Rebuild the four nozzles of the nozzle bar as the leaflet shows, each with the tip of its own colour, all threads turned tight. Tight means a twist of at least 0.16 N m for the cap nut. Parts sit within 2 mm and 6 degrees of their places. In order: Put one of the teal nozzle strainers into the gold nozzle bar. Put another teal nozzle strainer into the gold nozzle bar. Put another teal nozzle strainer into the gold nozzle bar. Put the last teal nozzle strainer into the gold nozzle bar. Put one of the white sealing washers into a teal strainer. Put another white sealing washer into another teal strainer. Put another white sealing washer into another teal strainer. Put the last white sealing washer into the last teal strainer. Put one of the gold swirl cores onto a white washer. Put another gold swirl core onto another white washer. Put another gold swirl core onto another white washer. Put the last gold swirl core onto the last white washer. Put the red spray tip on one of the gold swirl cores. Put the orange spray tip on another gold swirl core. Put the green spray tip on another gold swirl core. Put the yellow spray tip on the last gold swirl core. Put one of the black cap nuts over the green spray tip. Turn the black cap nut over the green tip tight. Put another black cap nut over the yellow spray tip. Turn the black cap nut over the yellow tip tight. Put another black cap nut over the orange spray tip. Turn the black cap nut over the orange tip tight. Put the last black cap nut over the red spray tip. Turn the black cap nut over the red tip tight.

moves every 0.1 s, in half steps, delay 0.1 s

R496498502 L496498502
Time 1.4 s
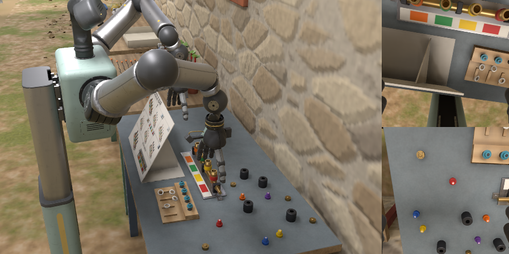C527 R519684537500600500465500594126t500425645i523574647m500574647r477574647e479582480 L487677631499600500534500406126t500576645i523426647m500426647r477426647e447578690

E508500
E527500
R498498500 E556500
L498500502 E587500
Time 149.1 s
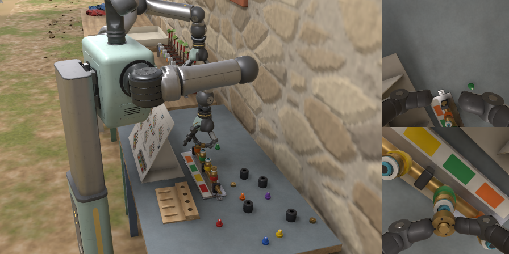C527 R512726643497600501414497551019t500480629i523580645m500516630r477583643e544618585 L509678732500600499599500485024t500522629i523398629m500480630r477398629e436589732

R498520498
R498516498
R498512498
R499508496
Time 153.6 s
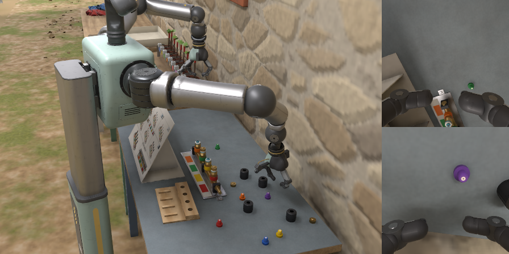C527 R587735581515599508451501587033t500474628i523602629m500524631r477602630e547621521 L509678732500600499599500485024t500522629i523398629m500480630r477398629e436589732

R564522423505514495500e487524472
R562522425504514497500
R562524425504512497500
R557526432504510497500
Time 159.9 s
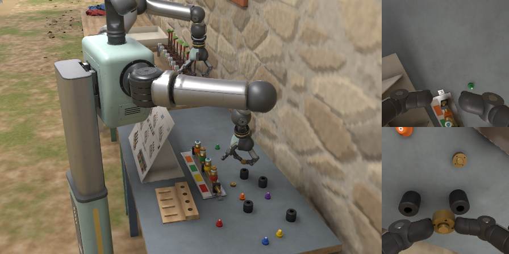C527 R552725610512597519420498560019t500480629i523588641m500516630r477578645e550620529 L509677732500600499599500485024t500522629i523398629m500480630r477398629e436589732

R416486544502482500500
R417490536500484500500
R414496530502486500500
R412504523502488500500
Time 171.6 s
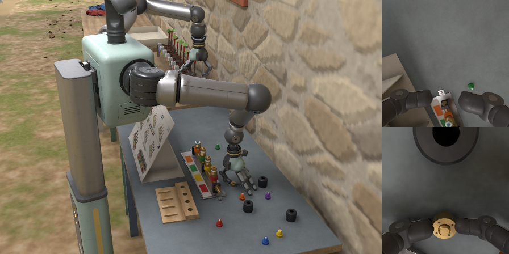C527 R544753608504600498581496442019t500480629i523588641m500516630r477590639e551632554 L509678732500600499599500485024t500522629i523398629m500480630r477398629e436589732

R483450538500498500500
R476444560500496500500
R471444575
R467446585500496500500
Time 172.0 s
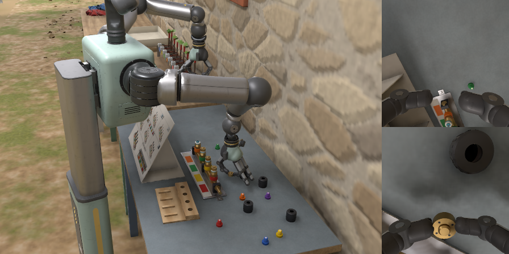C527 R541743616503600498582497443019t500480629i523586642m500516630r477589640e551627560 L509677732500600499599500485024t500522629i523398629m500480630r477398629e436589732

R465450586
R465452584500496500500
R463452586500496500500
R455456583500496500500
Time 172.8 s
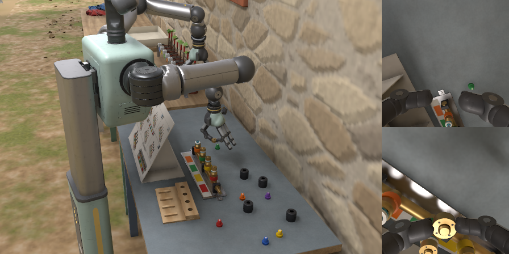C527 R524724653503600498585497447019t500480629i523586642m500516630r477589640e541620592 L508678732500600499599500485024t500522629i523398629m500480630r477398629e436589732

R438494527
R443506517500498500500
R452514512
R469514506
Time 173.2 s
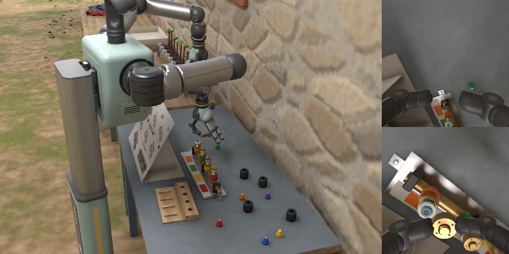C527 R512723661503600499586497449019t500480629i523586642m500516630r477589640e536620601 L509678732500600499599500485024t500522629i523398629m500480630r477398629e436589732

R488512502
R498506498
hold
R499498496
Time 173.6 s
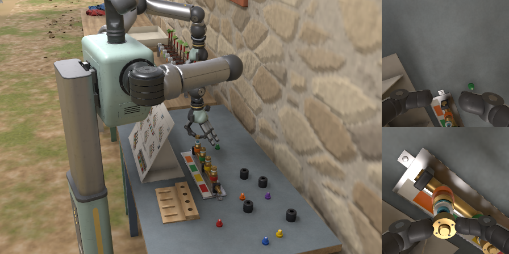C527 R507726662502600498586497449019t500480629i523586642m500516630r477589640e534623603 L509678732500600499599500485024t500522629i523398629m500480630r477398629e436589732

hold
R498500498
R498506498500500502500
R498514500
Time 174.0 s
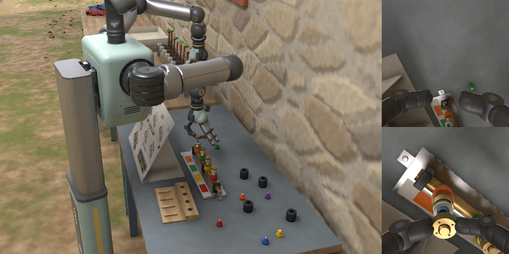C527 R507726662502600499586497449019t500480629i523586642m500516630r477589640e534623603 L508678732500600499599500485024t500522629i523398629m500480630r477398629e436589732

R498518498
R498518498
R498514498
R498508498
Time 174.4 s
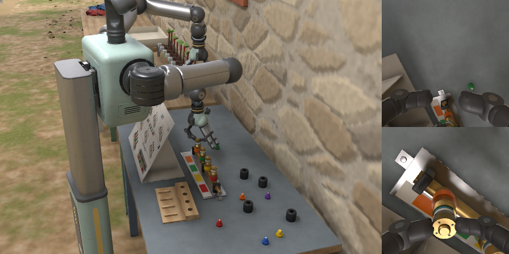C527 R507730662501600498586498449019t500480629i523586642m500516630r477589640e533625604 L509678732500600499599500485024t500522629i523398629m500480630r477398629e436589732

hold
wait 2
Rt500502499i500501499m500496499
Rt500500499i500501500m500499500
Rt500499500m500501500
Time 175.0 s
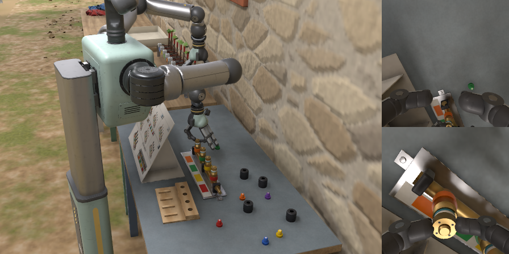C527 R507731662502600498586498449019t500480629i523585643m500516630r477589640e533626604 L509678732500600499599500485024t500522629i523398629m500480630r477398629e436589732

Rt500499500i500502499
Rt500499500m500501499
Rt500499500i500501499m500501500r500501499
Rt500495501m500505500
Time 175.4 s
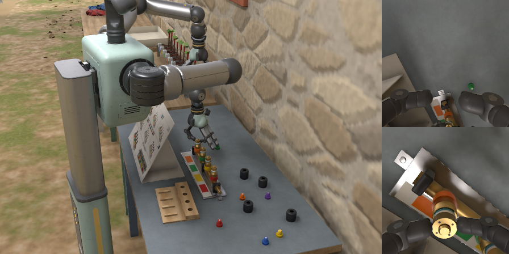C527 R507731662502600498586498449022t500478629i523587642m500518630r477589640e533626604 L509678732500600499599500485024t500522629i523398629m500480630r477398629e436589732

hold
Rt500497500i500506497r500504497
Ri500509494r500509494
Rt500501500i500514490r500508494
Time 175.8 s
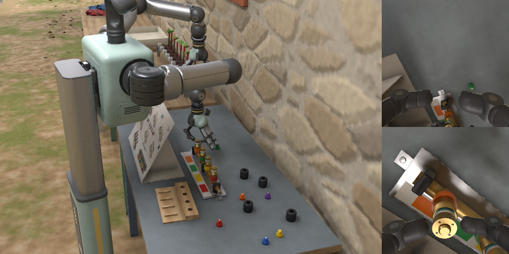C527 R507731662502600498586498449030t500475629i523585643m500522630r477587641e533626604 L509678732500600499599500485024t500522629i523398629m500480630r477398629e436589732

Ri500509494r500513490
R498494498i500510492r500509493
R498482498i500508493
R497470492r500507494
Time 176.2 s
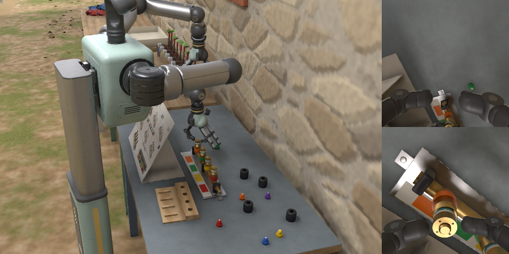C527 R507730662502600498586498449030t500475629i523597634m500523630r477597634e533626604 L509678732500600499599500485024t500522629i523398629m500480630r477398629e436589732

R496462483t500502499i500503498m500497499r500504497e509466493
R493462463500504500500t500501500i500502498m500499500r500503497e514450484
R486470436500506500500m500499500e522460468
R482482415500506500500t500503499i500498502m500496499r500499501e530478455
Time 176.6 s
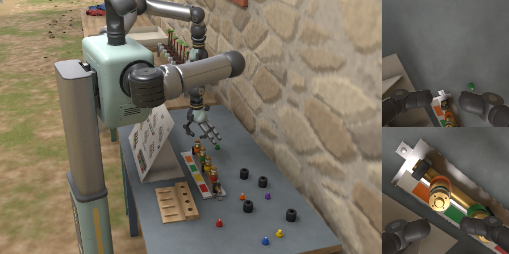C527 R506723657502600499585498447028t500476629i523602630m500521630r477602630e535619602 L509678732500600499599500485024t500522629i523398629m500480630r477398629e436589732

R482494405500508500500t500502500i500501499m500498500r500501499
R486500402500508500500t500501499i500500501m500497499r500499500
R495508397498510500500t500500501i500501499m500500501r500500499
R503512396498512500500m500501501r500503497
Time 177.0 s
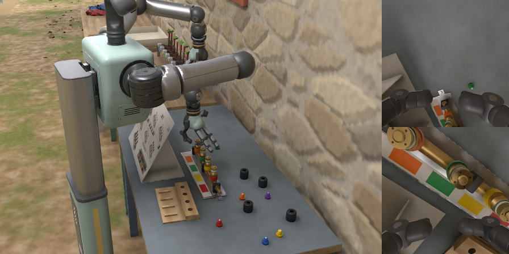C527 R502722637502600499582498443024t500478629i523602629m500519630r477600632e542616590 L509678732500600499599500485024t500522629i523398629m500480630r477398629e436589732

R511516393500512500500r500502498
R517518393500512500500t500501500i500502498
R521518394500512500500i500503497r500503498
R523518394500512500500r500503498
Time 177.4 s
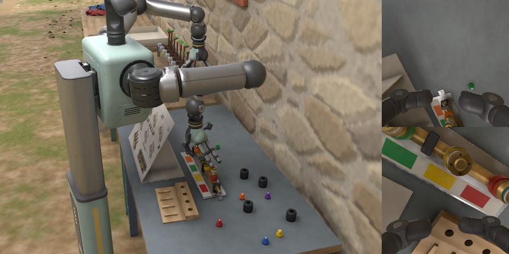C527 R505726614502600499576498435025t500478629i523600631m500520631r477598633e549618573 L509678732500600499599500485024t500522629i523398629m500480630r477398629e436589732

R525520396498512500500r500504496e514522385 Le504500499
R527522399498512500500e509524380
R529524397500514500500r500503497e498512371
R529522397500514500500r500502498e485514363
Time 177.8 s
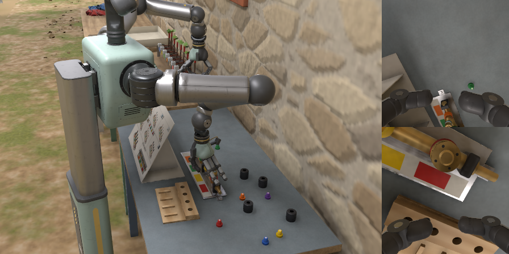C527 R511730591502600498569497428024t500478629i523600631m500520631r477599633e552622548 L509678732500600499599500485024t500522629i523398629m500480630r477398629e436589732

R527522399500512500500e468528351
R528522401500510500500e451532345
R528522401500510500500e436522353
R528526401500510500500r500503498e424516368
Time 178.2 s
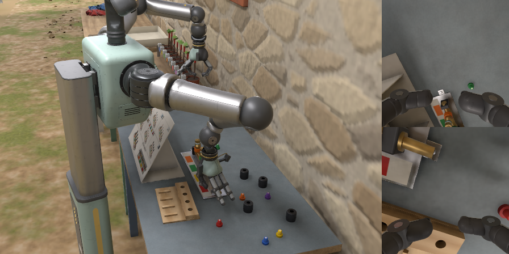C527 R518735569501600498563498422024t500478629i523600631m500520631r477598633e545627515 L509677732500600499599500485024t500522629i523398629m500480630r477398629e436589732

R528526405500510498500
R525526414500508498500r500504496
R518526436500504500500r500503497
R511522459500502500500
